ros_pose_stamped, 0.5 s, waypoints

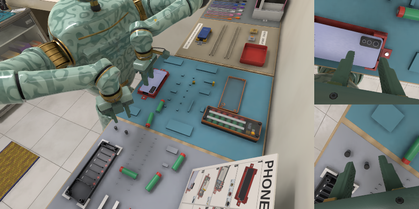R 420 -199 72, 0 1 -100, 41 91 0, 40. L 363 8 75, 1 0 -100, 28 -96 1, 40. Base. Camera 814 -370 610, -47 43 -77, 74 66 -9
right_pose: {position: {x: 0.4204, y: -0.1987, z: 0.0720}, orientation: {x: -0.210, y: -0.978, z: -0.003, w: 0.002}}
right_gripper: {position: 0.0400}
left_pose: {position: {x: 0.3626, y: 0.0078, z: 0.0751}, orientation: {x: 0.990, y: 0.143, z: 0.004, w: 0.003}}
left_gripper: {position: 0.0402}
base: {forward: 0.0000, left: 0.0000, turn_left: 0.000}

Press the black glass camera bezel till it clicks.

right_pose: {position: {x: 0.4202, y: -0.1988, z: 0.0719}, orientation: {x: -0.210, y: -0.978, z: -0.003, w: 0.002}}
left_pose: {position: {x: 0.3275, y: 0.0078, z: 0.1137}, orientation: {x: 0.990, y: 0.143, z: 0.004, w: 0.003}}
left_gripper: {position: 0.0602}
base: {forward: -0.0001, left: 0.0001, turn_left: 0.000}
